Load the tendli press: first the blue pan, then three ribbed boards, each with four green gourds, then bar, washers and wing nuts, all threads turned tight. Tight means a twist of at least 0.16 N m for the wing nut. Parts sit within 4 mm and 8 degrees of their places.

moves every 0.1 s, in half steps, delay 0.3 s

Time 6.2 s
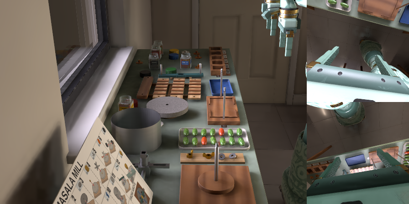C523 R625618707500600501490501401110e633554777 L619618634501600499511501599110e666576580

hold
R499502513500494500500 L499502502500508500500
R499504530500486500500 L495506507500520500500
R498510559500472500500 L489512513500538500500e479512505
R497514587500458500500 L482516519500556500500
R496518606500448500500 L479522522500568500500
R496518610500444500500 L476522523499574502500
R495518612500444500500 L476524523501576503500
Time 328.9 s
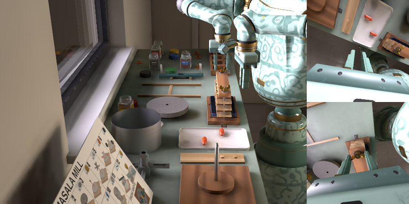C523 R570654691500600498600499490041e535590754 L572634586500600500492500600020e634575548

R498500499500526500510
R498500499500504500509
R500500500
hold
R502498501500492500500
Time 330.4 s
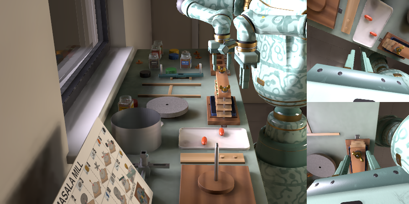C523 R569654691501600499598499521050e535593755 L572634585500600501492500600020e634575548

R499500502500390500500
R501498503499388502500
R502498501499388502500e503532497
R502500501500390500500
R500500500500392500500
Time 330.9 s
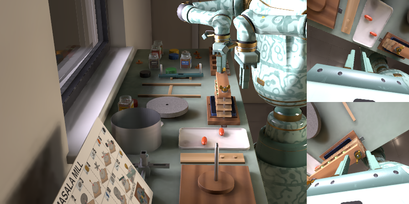C523 R569654691502600500545499589050e535601755 L572634585500600501492500600020e634575548

R500500500500398500500
R500500500500434500500e503524497
R500500500500474500500
hold
hold
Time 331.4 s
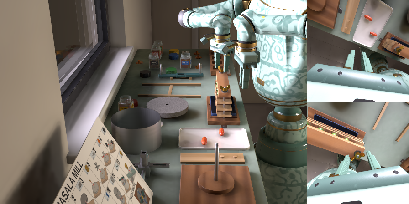C523 R569654691501600501450499586050e536609754 L572634585500600500492500600020e634575548

R502498501499498502500
R501498503499496502483
R501500503500496500500
R500500500
hold
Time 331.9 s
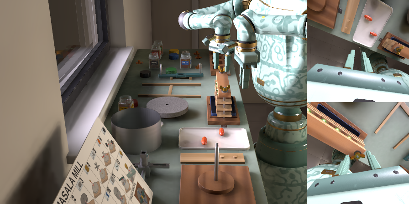C523 R569654691500600501433499574050e537611754 L572634585500600501492500600020e634575548

R499500502500508500500
R499500502500548500491
R499500502500590500500
R499500502500612500500e496470505
R499500502500618500500
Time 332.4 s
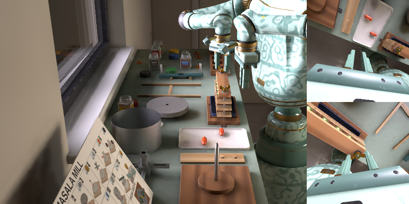C523 R570654691500600501433499574041e537611754 L572634585500600501492500600020e634575548

R497500501500620500500
R497500501500620500500e497466503
R497500501502618501500
R497500501500618500500
R497500501500620500500e500470500
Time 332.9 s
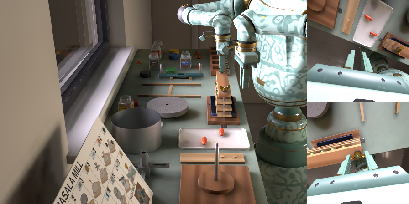C523 R570654691501600500519500598041e535602755 L572634585500600501492500600020e634575548

R497500501501620498500
R497500501501620498500
R499500502501618498500
R499500502503618499500e498468493
R499500502503612499500
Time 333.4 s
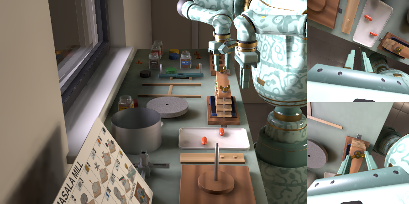C523 R570654691501600498595500531041e535595755 L572633585500600500492500600020e634574548

R498500499500574500500
R498500499
R500500500500508500500
hold
hold
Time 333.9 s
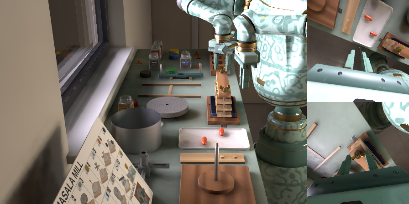C523 R570654691500600499584500446042e535587754 L572634585500600500492500600020e634575548

R499500502500500500510
hold
hold
hold
hold
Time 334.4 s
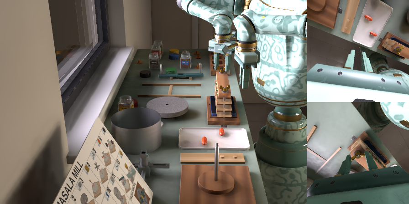C523 R569654691500600499581500441045e535587754 L572634585500600501492500600020e634575548

hold
R502478501
R502458501
R497444501
R492438503500502500500
R476440506500506500500
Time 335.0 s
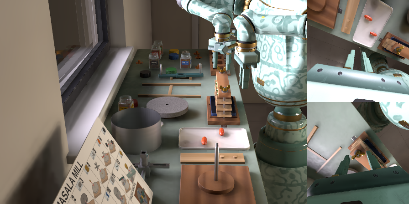C523 R569651691500600499581500441051e535585754 L572634585500600500492500600020e634575548

R459448512500514500500
R434460522500524500500
R416472534500532500500e522504564
R416482556501534498500
R431488574502536501500
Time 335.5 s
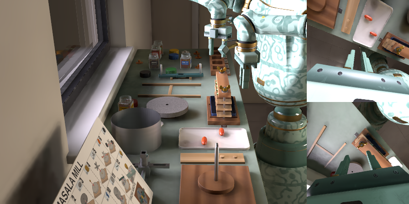C523 R563637693499600499576500435051e538574760 L572634585500600501492499600020e634575548

R454494579502536501500
R474496573502538501500
R486498574502538501500
R492500576502538501500
R498502583502536501500
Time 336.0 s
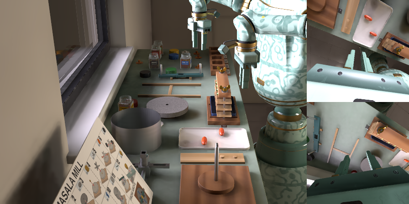C523 R546633709500600499552499415051e547576780 L572634586500600501492499600020e634575548

R502500584500534500500
R505500571501528498500
R504500551503520499500
R503500525
hold
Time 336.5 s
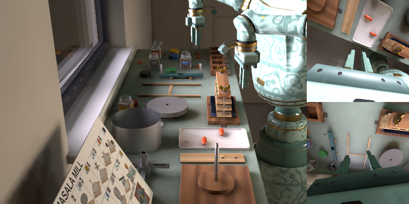C523 R544633729500600499522499402051e562581798 L572634586500600501492499600020e634575548

hold
hold
hold
hold
hold
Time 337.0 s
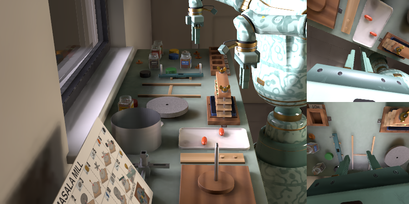C523 R545633734500600500516500401051e567583802 L572634585500600501492500600020e634575548

hold
hold
hold
hold
hold
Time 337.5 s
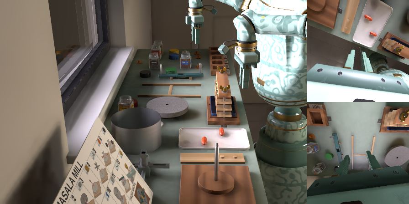C523 R545633734500600500516500401051e567583802 L572634585500600500492500600020e634574548

hold
hold
hold
hold
hold
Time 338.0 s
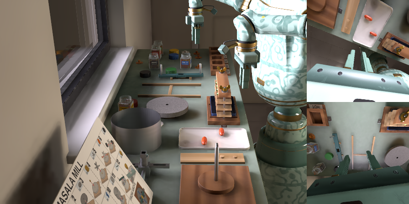C523 R545633734500600500516500401051e567583802 L572634585500600500492500600020e634574548

done
